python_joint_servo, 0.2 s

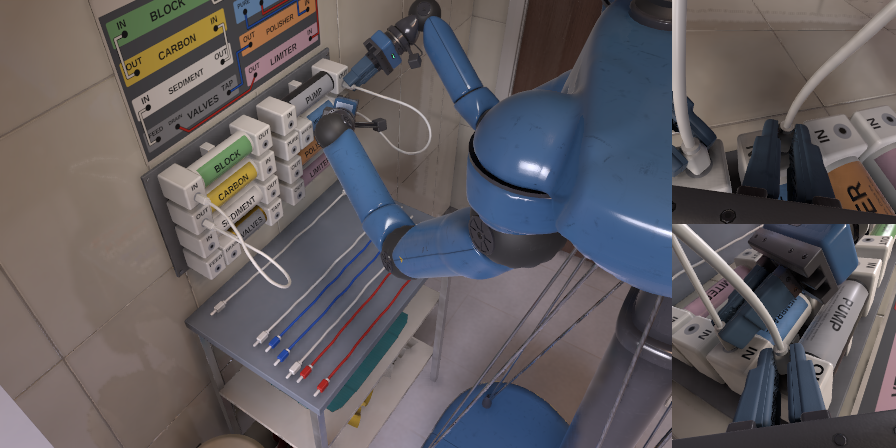R joints 23 36 89 61 -104 18, 653 -251 1117, 41 75 -52, 0 57 82, 13. L joints -29 34 74 41 -53 37, 651 -232 1048, 42 -82 -39, 1 43 -90, 13. Torso joints 683. Base. Camera -58 728 1831, 45 -56 -70, -81 -59 -5
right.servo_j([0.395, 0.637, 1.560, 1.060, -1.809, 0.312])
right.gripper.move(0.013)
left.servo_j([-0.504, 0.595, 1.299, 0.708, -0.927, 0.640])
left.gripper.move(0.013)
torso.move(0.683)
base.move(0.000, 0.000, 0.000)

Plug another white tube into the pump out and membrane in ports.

right.servo_j([0.395, 0.638, 1.556, 1.059, -1.807, 0.310])
right.gripper.move(0.000)
left.servo_j([-0.504, 0.596, 1.296, 0.706, -0.925, 0.642])
left.gripper.move(0.000)
